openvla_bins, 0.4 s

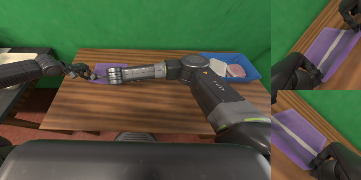R -103 -53 618, 0 49 87, -4 -87 49, 0, tips 15 36 126, 25 50 126, 5 53 126, -10 42 56, -22 42 51. L -303 -79 612, 0 50 87, -46 77 -44, 0, tips 13 -40 125, 24 -49 125, 6 -52 126, -10 -43 56, -22 -42 51. Base. Camera 567, 0 -50 -87

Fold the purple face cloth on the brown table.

140 104 92 127 126 125 0 128 128 128 128 128 128 128 128 128 128 128 128 128 128 128 134 112 97 128 117 109 0 128 128 128 128 128 128 128 128 128 128 128 128 128 128 128 128 128 128
